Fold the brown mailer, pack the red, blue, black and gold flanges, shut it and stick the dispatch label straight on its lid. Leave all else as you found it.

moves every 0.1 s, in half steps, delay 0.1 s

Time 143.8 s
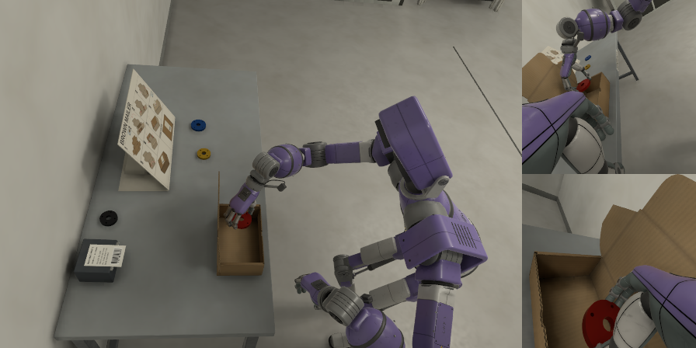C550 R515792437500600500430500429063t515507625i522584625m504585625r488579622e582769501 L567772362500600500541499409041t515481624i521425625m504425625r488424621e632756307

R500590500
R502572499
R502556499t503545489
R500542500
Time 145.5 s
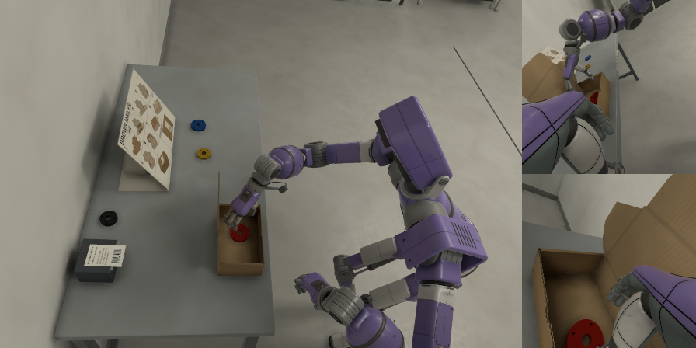C550 R517790437499600500430499429076t515501625i521591625m504592626r488592622e583770502 L567772362500600500541499409041t515481624i521425625m504425625r488424621e632756307

R549444556499496498500
R531454591
R511458608499498498500
R493474611499500498500
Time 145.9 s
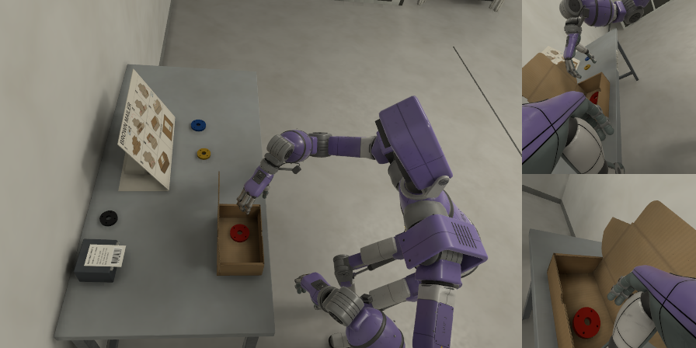C550 R526778450500600500431500427078t515500625i521593625m504594625r488593622e586767512 L567772362500600500541500409041t515481624i521425625m504425625r488424621e632756307

R482496615500506500500
R480520614502510499500
R476538608502512499500
R473546607500514500500
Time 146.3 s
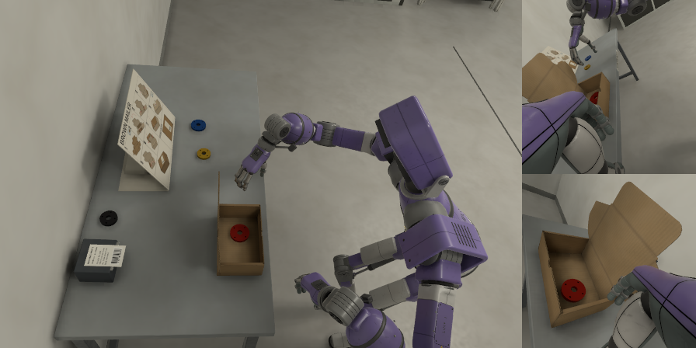C550 R523778474500600500428500430078t515500625i521593625m504594625r488593622e594764524 L567772362500600500541500409041t515481624i521425625m504425625r488424621e632756307

R473552607500514500500
R475550605500512500500
R473550607502512499500
R475548600502512499500
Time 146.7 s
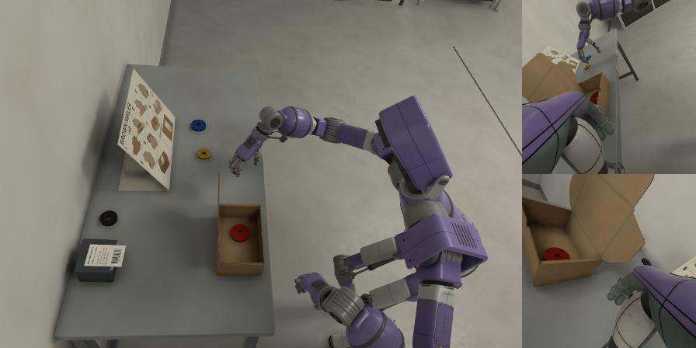C550 R517789496500600499422500437078t515500625i521593625m504594625r488593622e601764530 L567772362500600500541500409041t515481624i521425625m504425625r488424621e632756307

R477544593500512500500
R479538580501512502500
R485530564503508501500
R491520543503506501500
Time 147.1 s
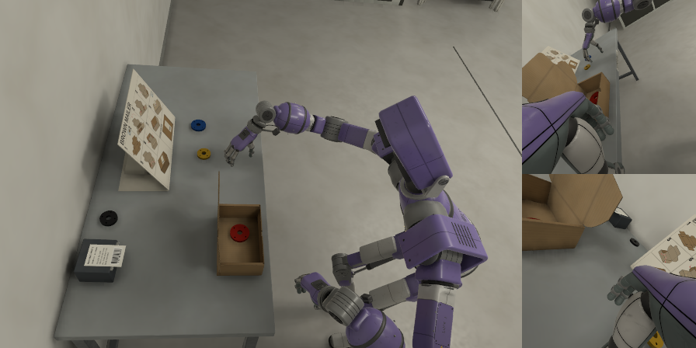C550 R512798515500600499417500444078t515500625i521593625m504594625r488593622e603764532 L567772362500600500541500409041t515481624i521425625m504425625r488424621e632756307

R495508518
hold
hold
R500500500
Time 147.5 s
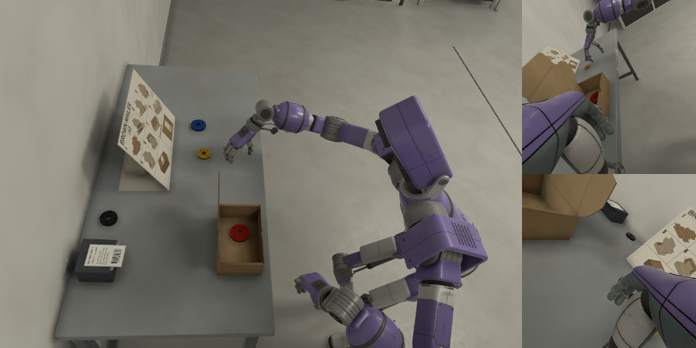C550 R511799519500600500416500446078t515500625i521593625m504594625r488593622e602764532 L567772362500600500541499409041t515481624i521425625m504425625r488424621e632756307

B507497500
B520491501
B535484501
L490502503 B546479501
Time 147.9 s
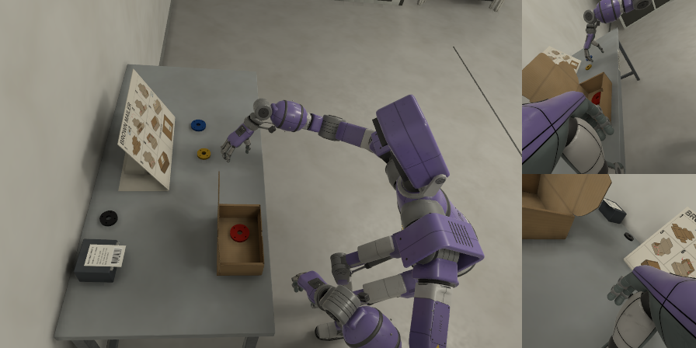C550 R509799520499600500416500446078t515500625i521593625m504594625r488593622e599764533 L565772363500600500541500409041t515481624i521425625m504425625r488424621e628756309

B552477501
B552477501
B549478501
B542481501
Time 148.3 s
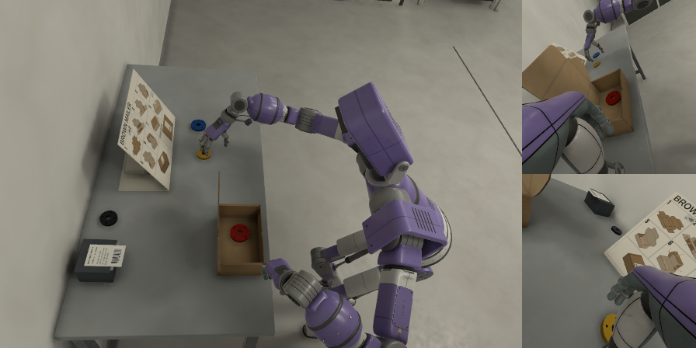C550 R484800529500600500416500445078t515500625i521593625m504594625r488593622e578764541 L540772373500600500542499409041t515481624i521425625m504425625r488424621e608756317

B530486501
B516493500
hold
hold
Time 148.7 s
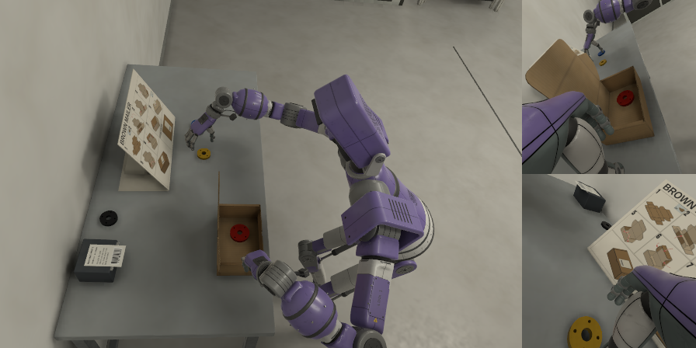C550 R472800534500600500416500445078t515500625i521593625m504594625r488593622e563764547 L528772377501600499542499409041t515481624i521425625m504425625r488424621e594756323

R502498499500500500500
hold
hold
hold
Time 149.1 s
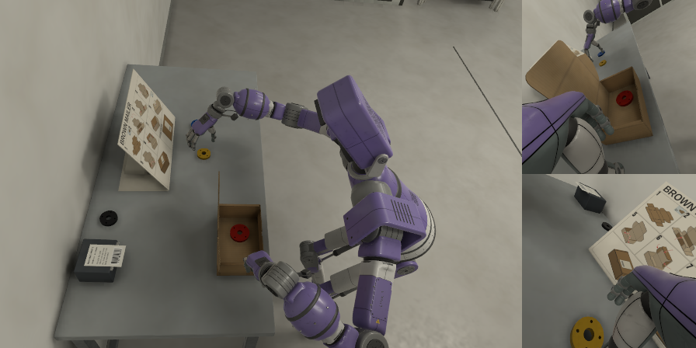C550 R473800534500600500416500445078t515500625i521593625m504594625r488593622e564764547 L529772377500600500542499409041t515481624i521425625m504425625r488424621e594756323

hold
hold
L500500494
L502500466
L502500434
